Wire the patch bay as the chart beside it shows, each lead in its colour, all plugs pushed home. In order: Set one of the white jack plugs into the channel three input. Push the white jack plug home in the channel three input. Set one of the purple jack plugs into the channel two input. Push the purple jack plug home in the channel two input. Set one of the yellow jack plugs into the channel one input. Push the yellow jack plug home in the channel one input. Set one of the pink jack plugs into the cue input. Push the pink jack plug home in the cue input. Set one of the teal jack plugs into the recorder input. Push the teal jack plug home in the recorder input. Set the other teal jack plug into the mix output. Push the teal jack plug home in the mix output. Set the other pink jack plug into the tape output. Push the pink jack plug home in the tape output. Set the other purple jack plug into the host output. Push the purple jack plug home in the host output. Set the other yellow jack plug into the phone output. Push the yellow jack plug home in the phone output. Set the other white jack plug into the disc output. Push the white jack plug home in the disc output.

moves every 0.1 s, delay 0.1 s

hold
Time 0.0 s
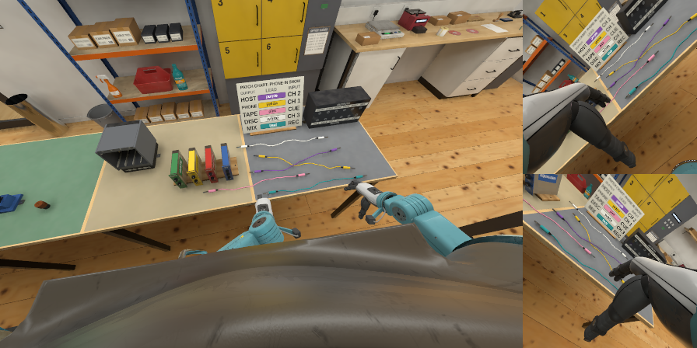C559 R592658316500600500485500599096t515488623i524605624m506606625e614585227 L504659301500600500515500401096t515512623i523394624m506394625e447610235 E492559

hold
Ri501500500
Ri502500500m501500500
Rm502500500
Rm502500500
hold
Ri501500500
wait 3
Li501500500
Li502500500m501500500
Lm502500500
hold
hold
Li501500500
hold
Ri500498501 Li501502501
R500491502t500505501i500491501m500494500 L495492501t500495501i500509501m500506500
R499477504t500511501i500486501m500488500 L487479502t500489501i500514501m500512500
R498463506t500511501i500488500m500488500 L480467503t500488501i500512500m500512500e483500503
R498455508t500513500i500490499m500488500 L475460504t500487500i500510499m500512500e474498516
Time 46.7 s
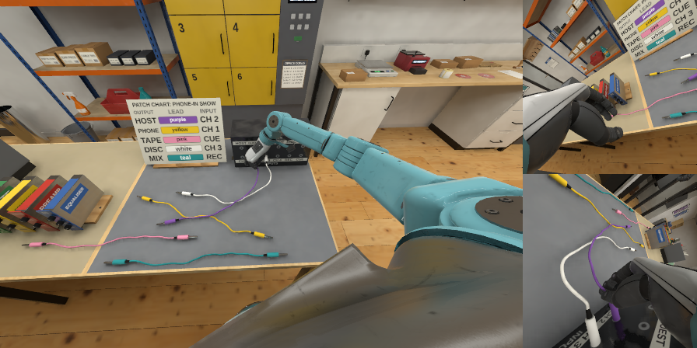C548 R495631381498595532414515451000t517548623i525553626m504555626e560572328 L368581269500600500547500412024t515472624i524433626m507434625e384576191 E472548

hold
hold
hold
hold
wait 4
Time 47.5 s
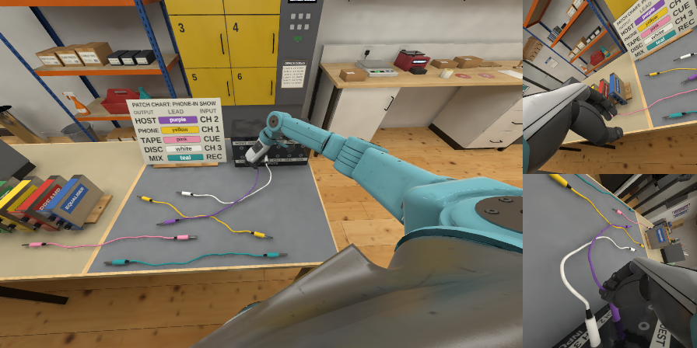C548 R495631381498595532414515451000t517548623i525553626m504555626e560572328 L368581269500600500547500412024t515472624i524433626m507434625e384576191 E472548

hold
hold
R500498505
R500498500t501521489i495485493
R500498499t500512493i497492496m501490494
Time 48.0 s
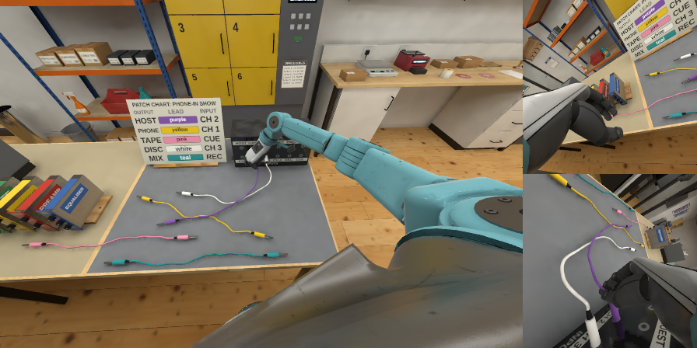C548 R495631381498594534414516452000t517548623i525552626m504554626e561572327 L368581269500600500547500412024t515472624i524433626m507434625e384576191 E472548

Rt499494500i500506500m501502498
Rt499481502i500508499m501511499
Rt499479503i501514500m501513500
Rt499483502i500512500m501512500
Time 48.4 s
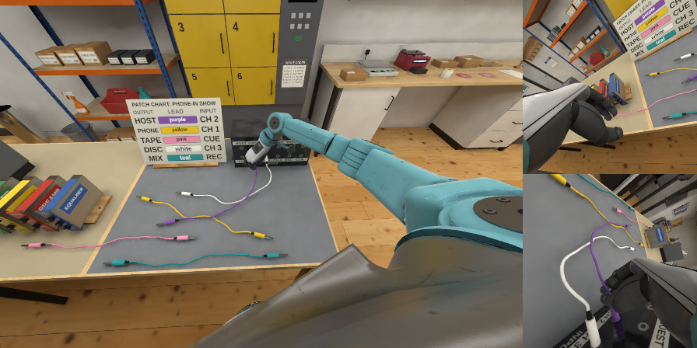C548 R495630380498594534413515453006t516538623i524558625m505560625e563572327 L368581269500600499547499412024t515472624i524433626m507434625e384576191 E472548

Rt500493500i500507500m502505500
Ri499501500m501500500
hold
R500500500
R500499500
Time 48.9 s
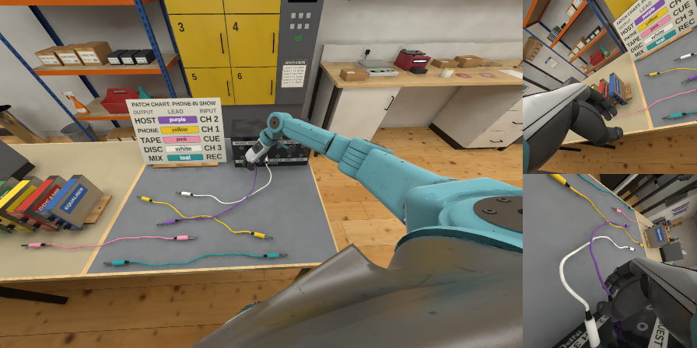C548 R495630380498594534413515453025t515527624i524567625m506567625e563572327 L368581269500600499547499412024t515472624i524433626m507434625e384576191 E472548

R500496498
R500491495
R501485489
R502482484
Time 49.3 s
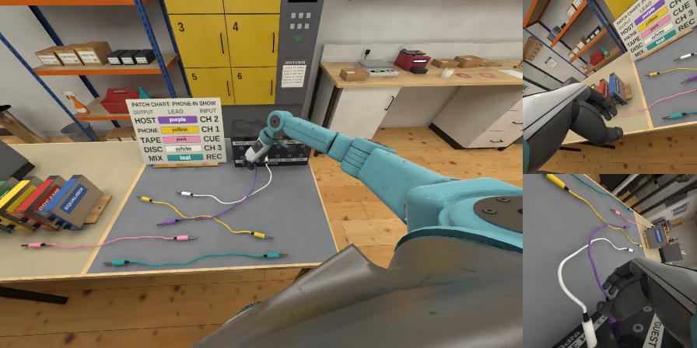C548 R495627379498594534413515453024t516527624i524566625m506566625e564572327 L368581269500600499547499412024t515472624i524433626m507434625e384576190 E472548

R501483478
R501485473
R501487472
R502489475
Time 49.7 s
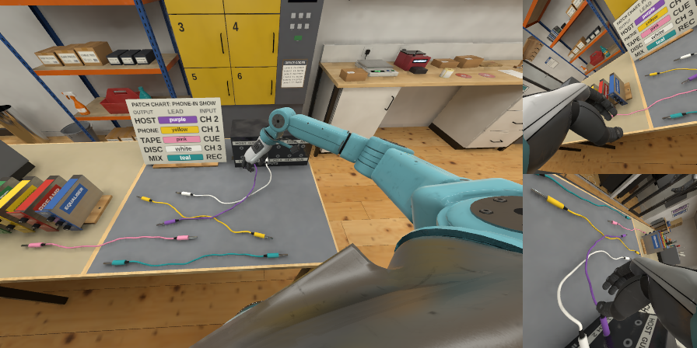C548 R496620369498594535413516453024t516527624i524566625m506566625e572571325 L368581269500600499547499412024t515472624i524433626m507434625e384576190 E472548

R501494486
R500498495
hold
hold
B500499501
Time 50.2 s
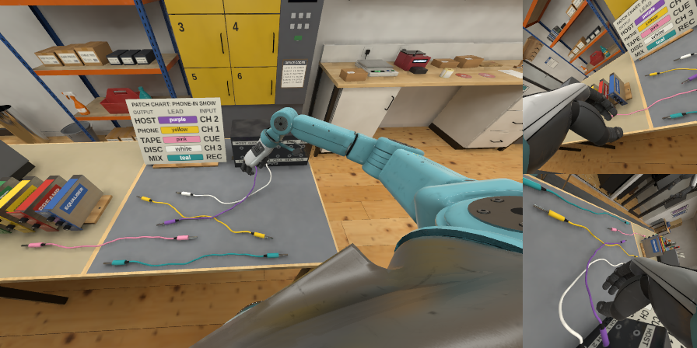C548 R496618363498594534413516453024t516527624i524566625m506566625e577570324 L368581269500600499547499412024t515472624i524433626m507434625e384576190 E472548

B496494511
B491485528
B487477543
B486474547
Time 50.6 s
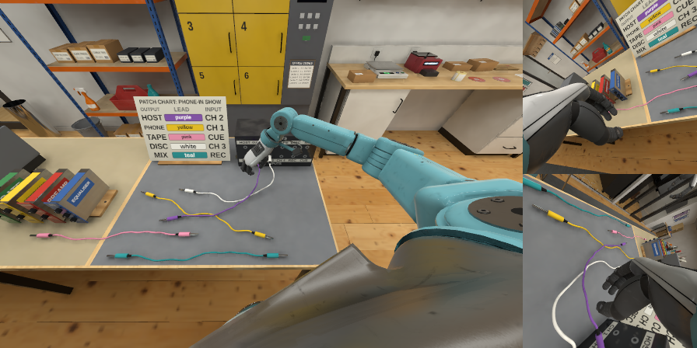C548 R496618363498594534413516453024t516527624i524566625m506566625e578570323 L368581269500600499547499412024t515472624i524433626m507434625e383576193 E472548

B487477541
B492486526
hold
L498501501500500500500
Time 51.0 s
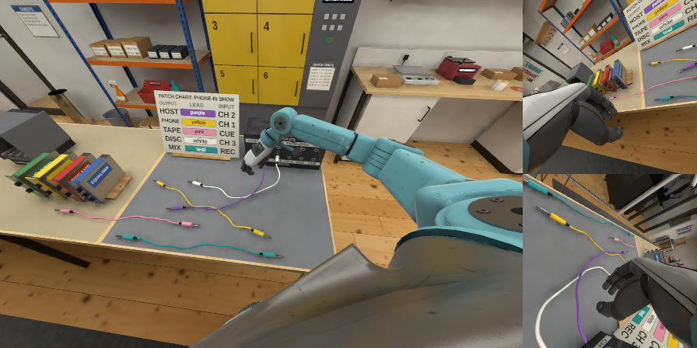C548 R496618363498594534413515453024t516527624i524566625m506566625e576570324 L368581269500600500547500412024t515472624i524433626m507434625e383576191 E472548

L498501501
hold
R501500500
hold
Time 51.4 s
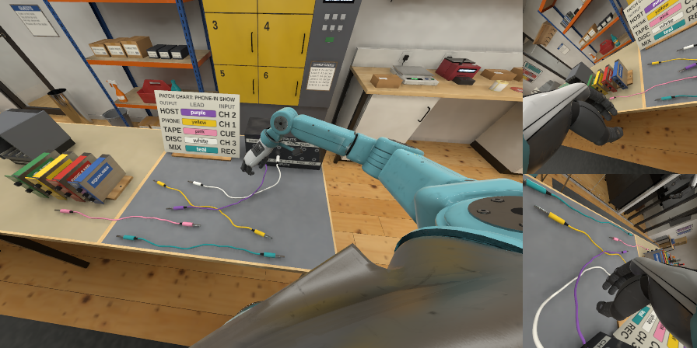C548 R496618363498594534413515453024t516527624i524566625m506566625e576570324 L368581269500600500547500412024t515472624i524433626m507434625e384576191 E472548

hold
hold
hold
R499497488499504500500
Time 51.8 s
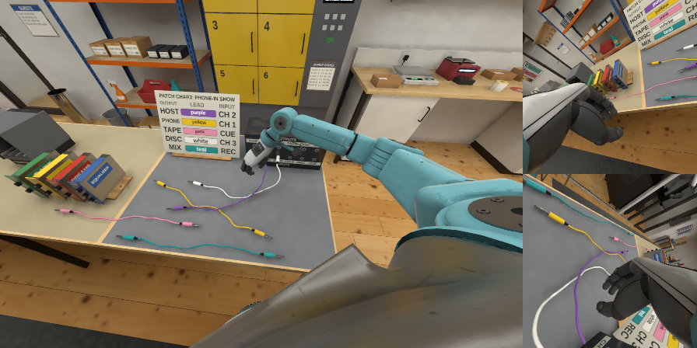C548 R496618363498594534413515453024t516527624i524566625m506566625e577570324 L368581269500600500547500412024t515472624i524433626m507434625e384576191 E472548

R498495477499510500500
R498497473498519500500
R498500475496527500500
R498502478495531501500
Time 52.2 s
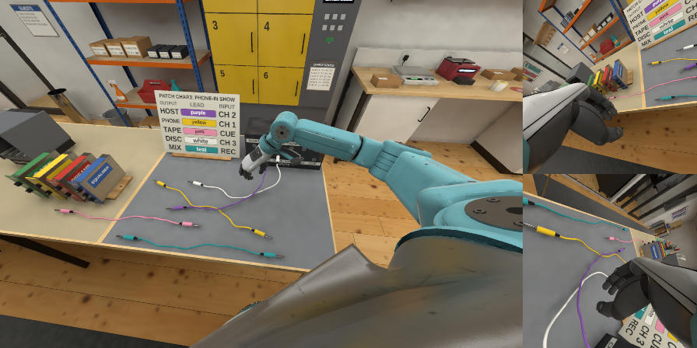C548 R496617354505595532405515471024t516527624i524566625m506566625e580571323 L368581269500600500547500412024t515472624i524433626m507434625e384576191 E472548

R499502480496532501500
R500503481496532502500
R500504481496531503500
R500504482496531503500
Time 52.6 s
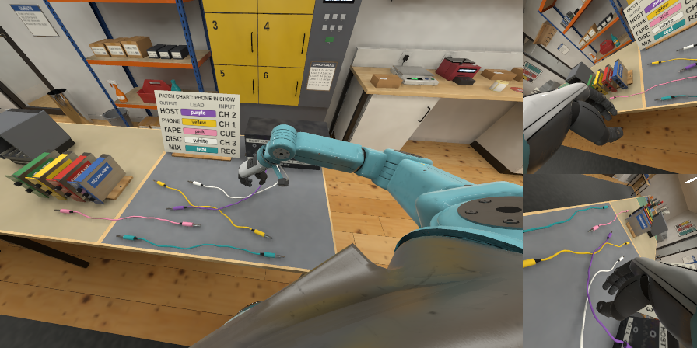C548 R496618345516597521402512517024t516527624i523566625m506566625e582575320 L368581269500600500547500412024t515472624i524433626m507434625e384576191 E472548

R500504483496532503500
R501505484497532503500
R501505484498532503500
R502504484498532503500
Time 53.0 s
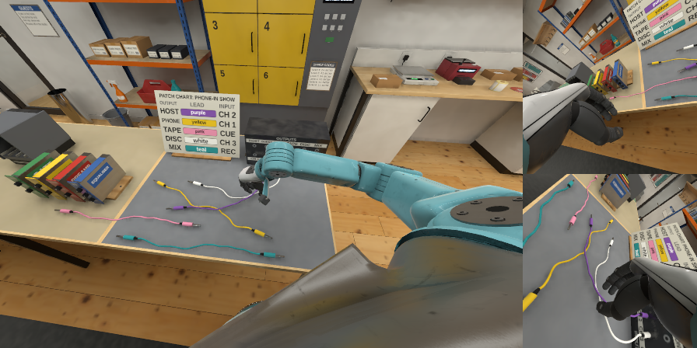C548 R496620337518598508420510559024t516527624i523566625m506566625e580582316 L368581269500600500547500412024t515472624i524433626m507434625e384576191 E472548

R502505484498532504500
R501506483499531504500
R501506482499531504500
R502506482500532504500
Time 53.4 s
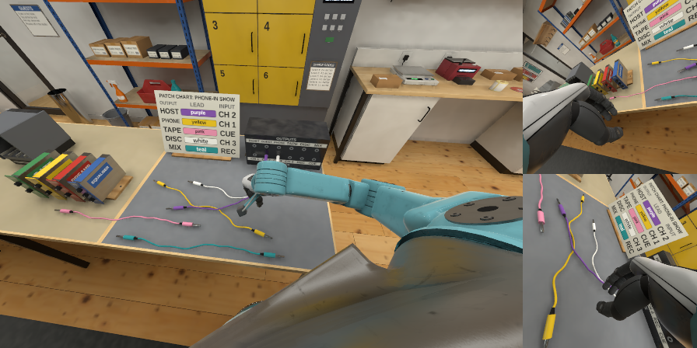C548 R497622330513599498455508589024t516527624i523566625m506566625e574590311 L368581269500600500547500412024t515472624i524433626m507434625e384576191 E472548

R502506483500530503500
R501505486500523503500e484511491
R498504489501516502500e492483522
R499504491501514501500e493459546
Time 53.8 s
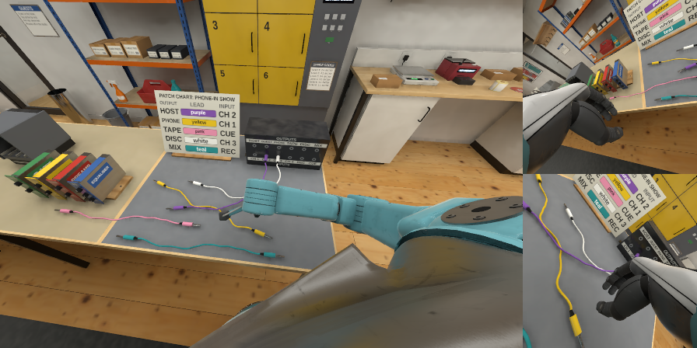C548 R497624323506600494492506599024t516527624i523566625m506566625e566598305 L368581269500600500547500412024t515472624i524433626m507434625e384576191 E472548

R503505493500514501500e491455545
R503507491500516502500e484458536
R503510485500523502500e471457532
R503513483501526502500e465466522
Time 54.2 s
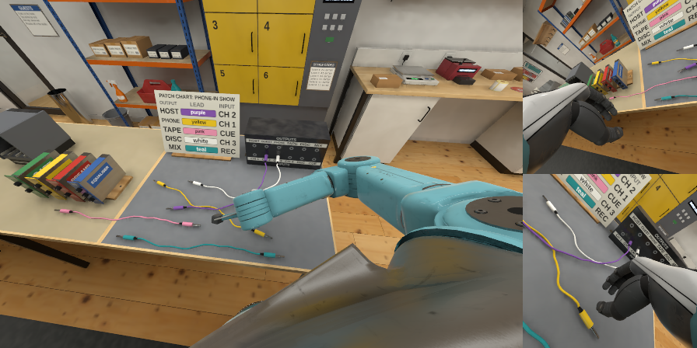C548 R497626319502600495511504599024t516527624i523566625m506566625e562581321 L368581269500600500547500412024t515472624i524433626m507434625e384576190 E472548

R503517484501520501500e474487508
R502516487500511501500e486501499
R501509493
hold
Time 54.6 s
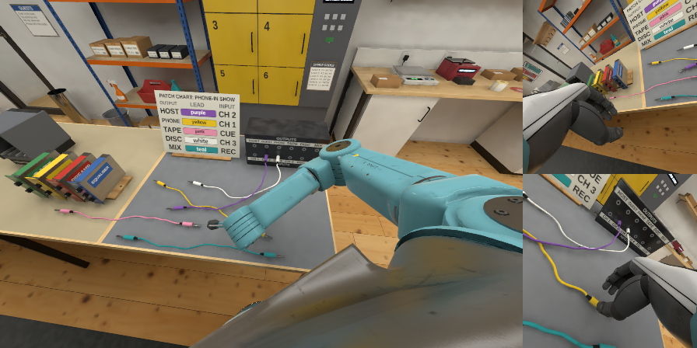C548 R498633313498600497539503592024t516527624i523566625m506566625e551574326 L368581269500600500547500412024t515472624i524433626m507434625e384576191 E472548

hold
R499510499
R498519498
R499520498500499499500
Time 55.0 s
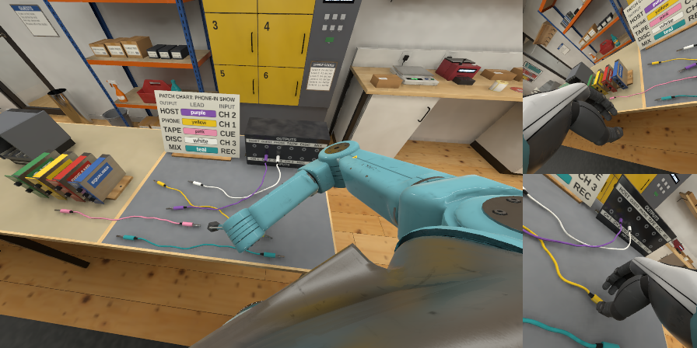C548 R498637312498600496539504592024t516527624i523566625m506566625e550575326 L368581269500600500547500412024t515472624i524433626m507434625e384576191 E472548

R499515499
R500511500
R500507500
R500503500
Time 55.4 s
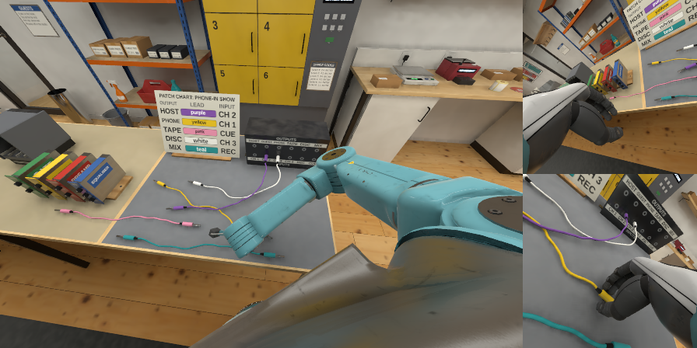C548 R498643312499600496538504592024t516527624i523566625m506566625e550578324 L368581269500600500547500412024t515472624i524433626m507434625e384576191 E472548

hold
Rt500502500i500498500m500498500
Rt500504500i500496500m500495500
hold
R500501499t499503500i500495500m500495500
Rt499503500i500495500m500495500
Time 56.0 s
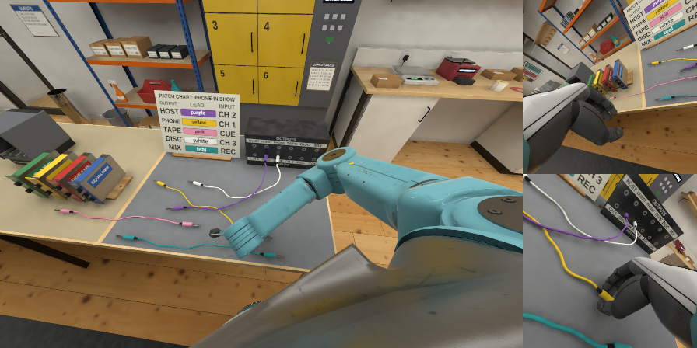C548 R498643312499600497538503592018t516530624i523564625m506563625e550578324 L368581269500600500547500412024t515472624i524433626m507434625e384576191 E472548

Ri500495500m500495500
Rt500503501i500494500m500495500
Rt500499501i500494500m501500500
Rt500499500m500501500
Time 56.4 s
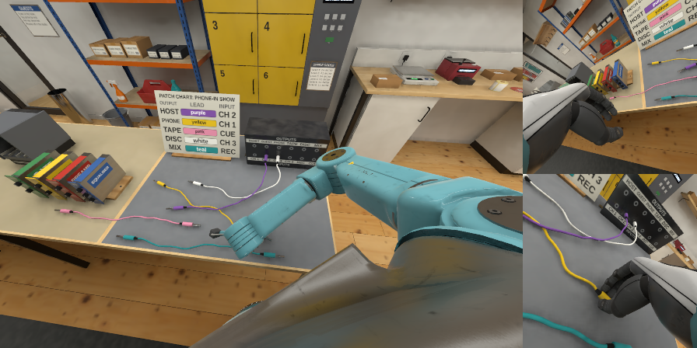C548 R498643312499600497538503592012t515532624i524559626m506558626e550578324 L368581269500600500547500412024t515472624i524433626m507434625e384576191 E472548

Rt501510497i499495498m500495498
Rt502521493i498492496m499490496
Rt503528489i497489494m499487494
R500500500t503526489m499489494
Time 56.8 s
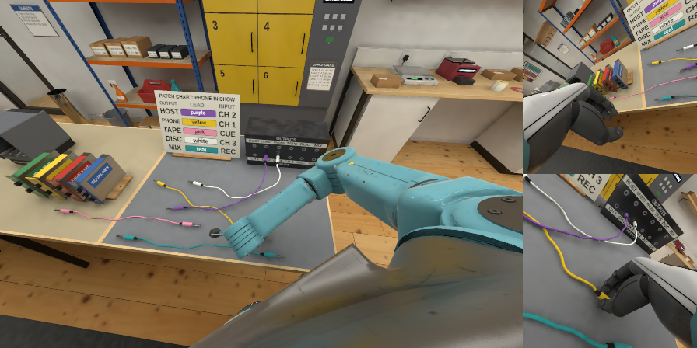C548 R498643312499600497538503592009t515533624i524557626m507556625e550578324 L368581269500600500547500412024t515472624i524433626m507434625e384576191 E472548

R500492500i498487495m499488494
R500483501500499500500t503525490e501490506
R499475504500494500500e503483510
R499471509500488500500e507478512
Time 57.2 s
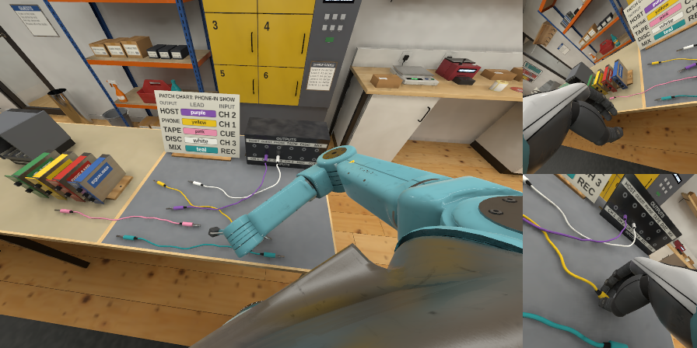C548 R498639312499600496538504593007t515534624i524557625m507556625e550576325 L368581269500600500547500412024t515472624i524433626m507434625e384576190 E472548

R499473514500484500500e512475513
R498478519500482499500
R497484522500481499500
R496488523500481500500
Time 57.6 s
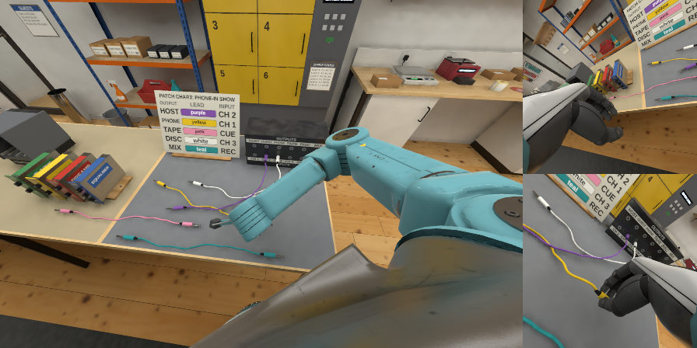C548 R497628318500600497517503599007t515534624i524557625m507556625e554566330 L368581269500600500547500412024t515472624i524433626m507434625e384576190 E472548

R497491523500481500500
R497492524500481500500
R497494524501481500500
R497495523501481500500e518483501
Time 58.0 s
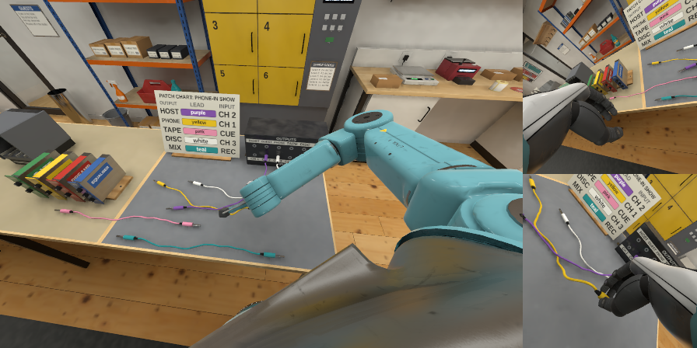C548 R495624328502600497488503599007t515534624i524557625m507556625e563557332 L368581269500600500547500412024t515472624i524433626m507434625e384576191 E472548

R497495522500481500500e518483500
R497495522500481500500e518485499
R498497522500481500500e517488498
R498497522501481501500e515489498
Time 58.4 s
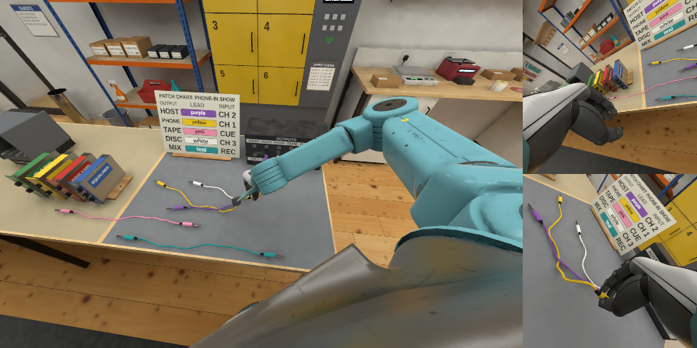C548 R494622337503600498460503592007t515534624i524556625m507556625e571551333 L368581269500600500547500412024t515472624i524433626m507434625e384577190 E472548

R497497523501481501500
R497498522500481500500
R497498522500481500500
R498499523501481500500
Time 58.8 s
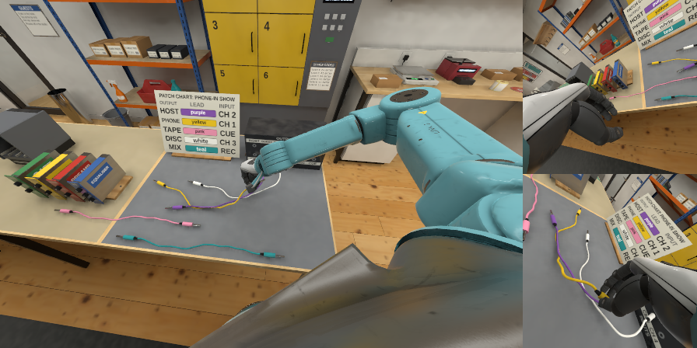C548 R493621347504600500436502577007t515534624i524556625m507556625e576546332 L368581269500600500547500412024t515472624i524433626m507434625e384576191 E472548

R498500523501481500500
R497500524500481501500
R497501524500481501500
R498502524501481500500
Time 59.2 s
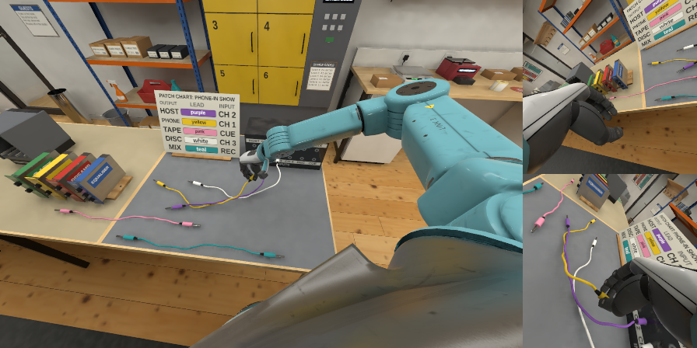C548 R492621357503600501417502556007t515534624i524556625m507556625e576542332 L368581269500600500547500412024t515472624i524433626m507434625e384576191 E472548

R499504525501482500500
R498506526501483500500
R499509527501482500500
R500512526501481501500
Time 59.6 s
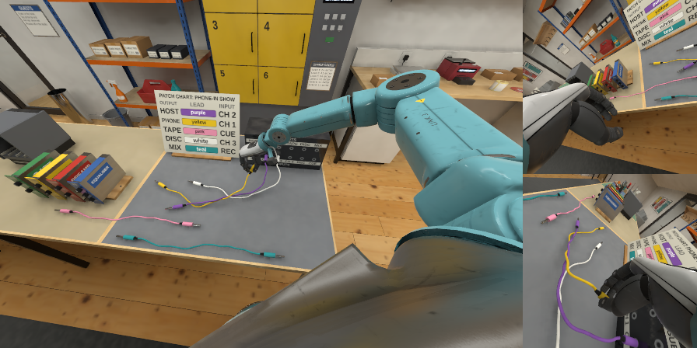C548 R491622368502600503405501532007t515534624i524556625m507556625e571541334 L368581269500600500547500412024t515472624i524433626m507434625e384576191 E472548

R502513522500486501500
R502513518500492501500
R501509511501496500500
hold
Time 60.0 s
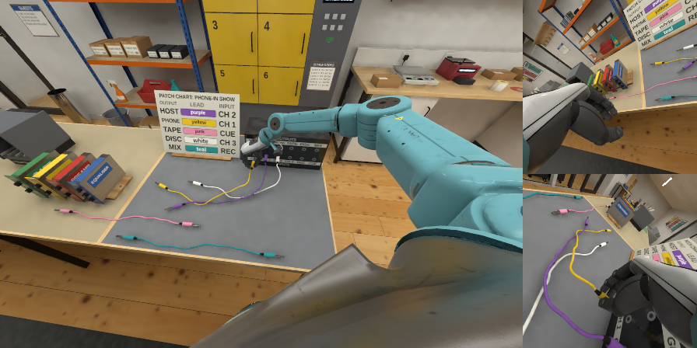C548 R491628378500600503401500513007t515534624i524557625m507556625e565552333 L368581269500600500547500412024t515472624i524433626m507434625e384576190 E472548

hold
hold
hold
R500499502500499500500
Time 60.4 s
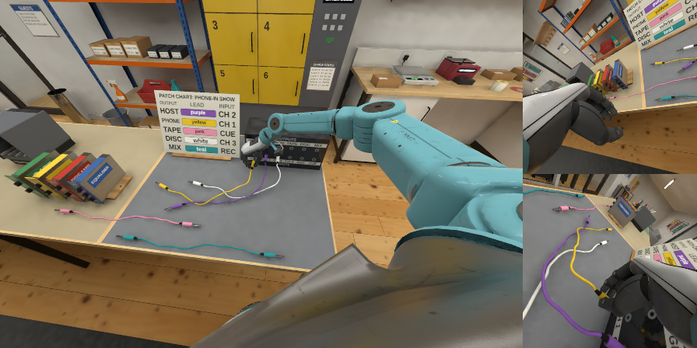C548 R491629379501600504401500511007t515534624i524557625m507556625e564553333 L368581269500600500547500412024t515472624i524433626m507434625e384576191 E472548

R500499504500498501500
R500500505
R501500505
R500499505
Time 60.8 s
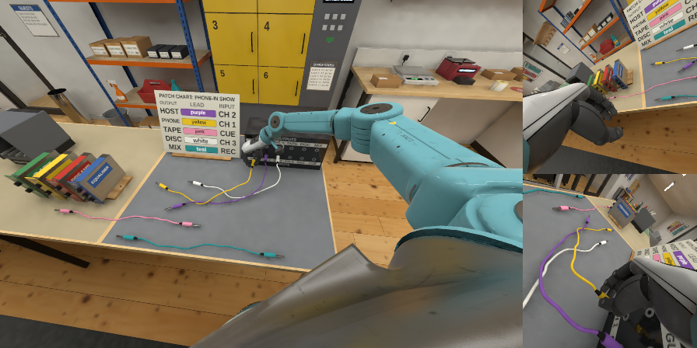C548 R491628381500600504400499510007t515534624i524557625m507556625e563554333 L368581269500600500547500412024t515472624i524433626m507434625e384576191 E472548

R501500505
R501500505
R501499506
hold
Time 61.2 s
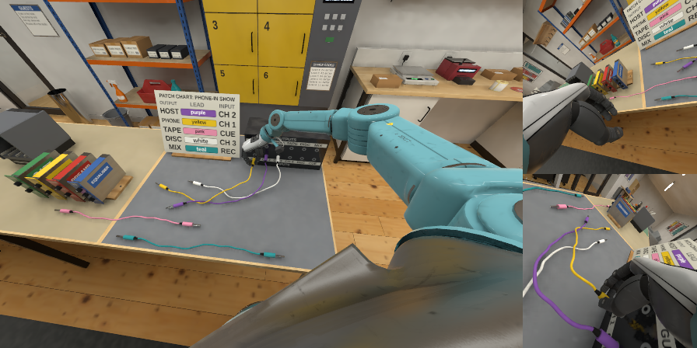C548 R492628383500600504400499510007t515534624i524557625m507556625e562555333 L368581269500600500547500412024t515472624i524433626m507434625e384576191 E472548

hold
hold
R500499501
R500498503
R500498505
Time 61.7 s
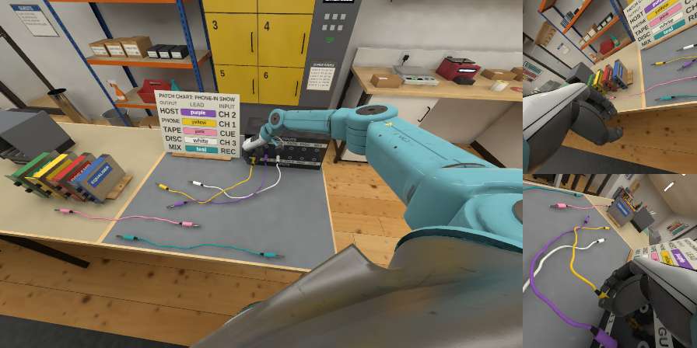C548 R492628384500600504400500510007t515534624i524557625m507556625e561555333 L368581269500600500547500412024t515472624i524433626m507434625e384576191 E472548

R501499507
R502500509
R502500510
hold
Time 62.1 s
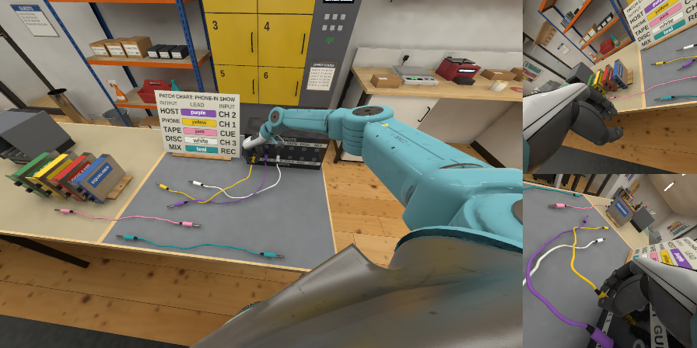C548 R492628386500600504400499510007t516534624i524557625m507556625e559556333 L368581269500600500547500412024t515472624i524433626m507434625e384576191 E472548

R501499504
hold
hold
R501500501t501519493i497490496m499491495
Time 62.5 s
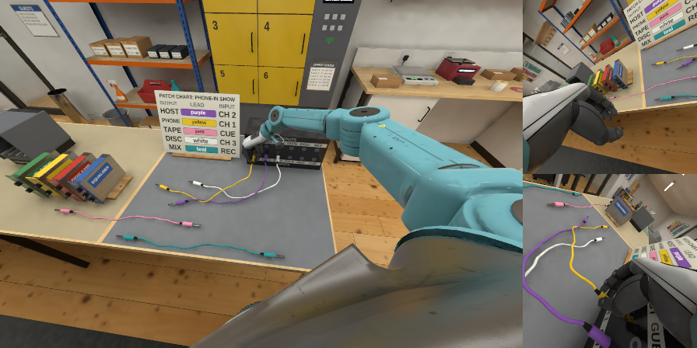C548 R492628387500600504400500509007t516534624i524557625m507556625e558556333 L368581269500600500547500412024t515472624i524433626m507434625e384576191 E472548

R501499499t500507498i499497499m500497499
R501499499t500499500i500501500m500501500
Ri501501500m500501500
Rt501498500i500502500m500502500
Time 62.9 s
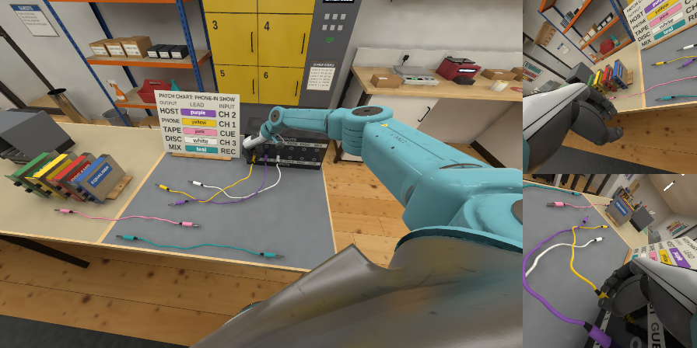C548 R492627386500600504400499510010t515533624i524558626m507557626e559556333 L368581269500600500547500412024t515472624i524433626m507434625e384576190 E472548

Rt501498500i500502500m500502500
Rt500495500i500506500m500506500
Rt499497500
Rt499499500
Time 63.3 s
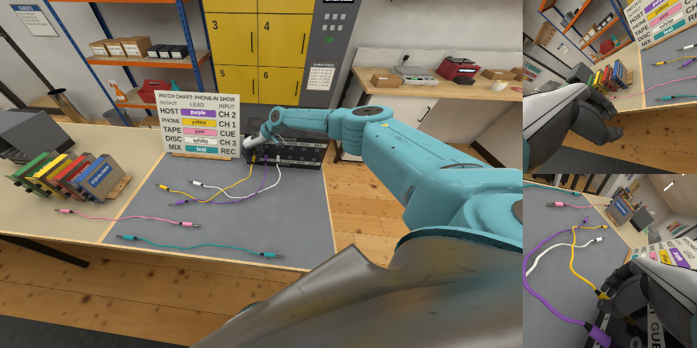C548 R492627386500600504400499510015t516530624i524561626m507560626e559556333 L368581269500600500547500412024t515472624i524433626m507434625e384576191 E472548

Ri499501500
hold
R500501499501499499500
R500501496504494498500m499500500
R500502492507488497500
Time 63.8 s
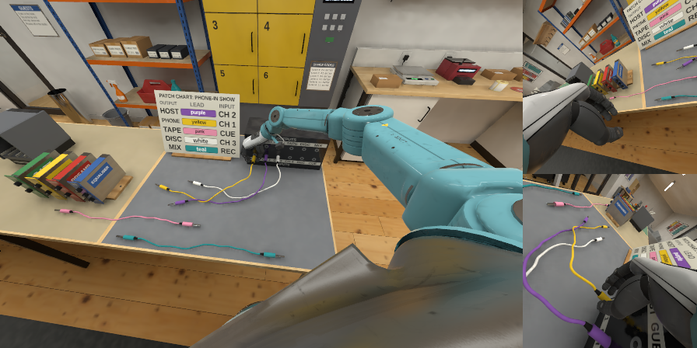C548 R492628386500600505400500509020t515529624i524564626m507564626e559555333 L368581269500600500547500412024t515472624i524433626m507434625e384576191 E472548

R501502490509485496500
R501503490510485496500
R501503490510485496500
R501503490509485496500t500503500i500497500m500497500
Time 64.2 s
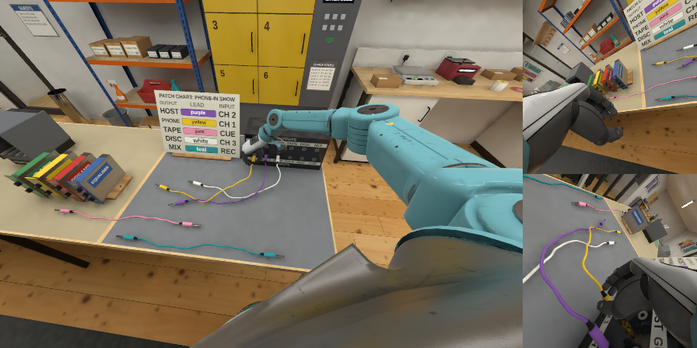C548 R492628383503598518401505490020t515529624i523564626m506564626e562555333 L368581269500600500547500412024t515472624i524433626m507434625e384576191 E472548

R501503490509485496500t500504499i500497499m500498499
R501503490509486496500t501512497i499493498m500494498e504494501
R501502494505491497500t500501499i500498499m500498499
R501500498t500507498i500495499m500496499
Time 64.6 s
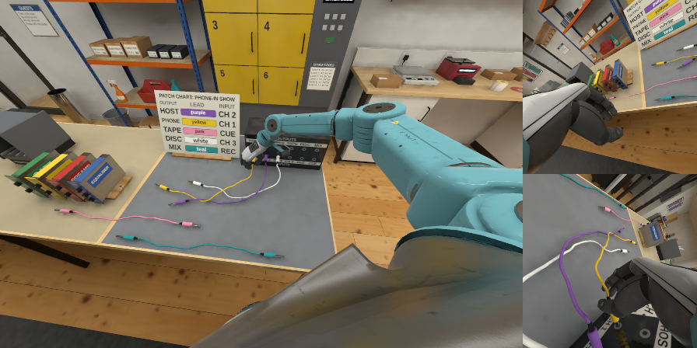C548 R493630379504595532406514470013t516534623i523561625m506562625e565553333 L368581269500600500547500412024t515472624i524433626m507434625e384576190 E472548

Rt499495502i501501501m500502501
Rt500500501i500499500m500499500
Rt500496502i500500501m500500501
Rt500503501i500495500m500496501
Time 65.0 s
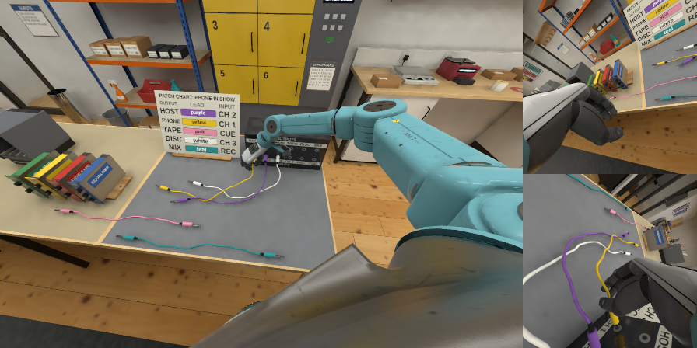C548 R493630379504594534407515467010t515535624i524560625m506560625e564553333 L368581269500600500547500412024t515472624i524433626m507434625e384576190 E472548

hold
Rt500505500i500493499m500495500
Rt500505500i500493500m500494500
Rt500505500
